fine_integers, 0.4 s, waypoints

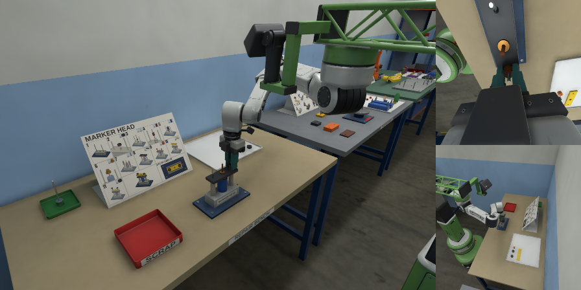R 605 204 949, 0 0 -100, 99 12 0, 19. Base. Camera -75 765 1484, 72 -52 -45, -59 -81 0
60522,20383,94938,20827,23509,31,1877,0,0,0

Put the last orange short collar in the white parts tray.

61129,19919,99928,20821,23510,40,0,-7,2,1
